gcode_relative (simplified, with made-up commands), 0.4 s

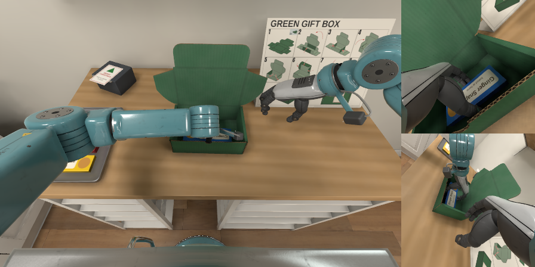R 451 -214 151, 13 -7 -99, 48 88 0, 50, tips 16 14 124, 21 79 125, 4 79 125. L 480 -27 17, 1 0 -100, -100 3 -1, 66, tips 14 -3 124, 21 -84 126, 4 -84 125. Base. Head 0 54. Camera 128 0 510, 58 0 -81, 0 -100 0

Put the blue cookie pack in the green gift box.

T1 G91 G1 X0.0 Y0.0 Z0.0 A0.0 B0.0 C0.0 S49.6
T2 G91 G1 X-0.1 Y0.0 Z20.1 A0.0 B0.0 C0.0 S72.3
T2 M100 (thumb) 1.2 -5.1 0.1
T2 M100 (middle) 0.9 0.2 0.0
